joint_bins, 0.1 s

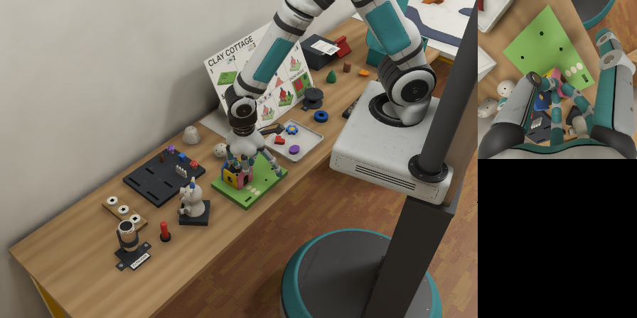R joints -34 26 126 -8 34 -35, 397 202 90, -4 -12 -99, 25 96 -13, 10, tips 0 -10 143, 89 -29 145, 10 11 145, -10 11 145, -100 -32 140. Torso joints 712. Base. Camera -31 1097 1083, 33 -64 -70, -89 -46 0

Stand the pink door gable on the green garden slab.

129 128 129 128 128 127 19 128 128 128 128 128 128 129 129 128 127 129 128 128 128 128 128 128 128 128
